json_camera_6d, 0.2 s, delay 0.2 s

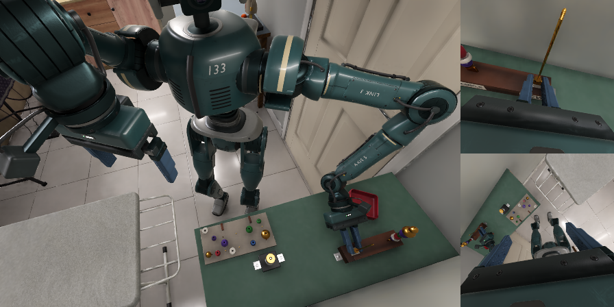R -152 21 349, 8 56 82, -96 -19 22, 110. L 381 290 648, 26 96 -9, -96 26 -9, 17. Base. Camera 1609, -8 -56 -82
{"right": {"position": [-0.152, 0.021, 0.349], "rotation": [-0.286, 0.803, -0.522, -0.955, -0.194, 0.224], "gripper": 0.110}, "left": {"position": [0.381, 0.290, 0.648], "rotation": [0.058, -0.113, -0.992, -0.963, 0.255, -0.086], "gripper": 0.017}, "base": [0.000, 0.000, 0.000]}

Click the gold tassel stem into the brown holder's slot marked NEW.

{"right": {"position": [-0.152, 0.021, 0.349], "rotation": [-0.286, 0.803, -0.522, -0.955, -0.194, 0.223], "gripper": 0.110}, "left": {"position": [0.379, 0.288, 0.647], "rotation": [0.062, -0.109, -0.992, -0.964, 0.250, -0.088], "gripper": 0.000}, "base": [0.000, 0.000, 0.000]}
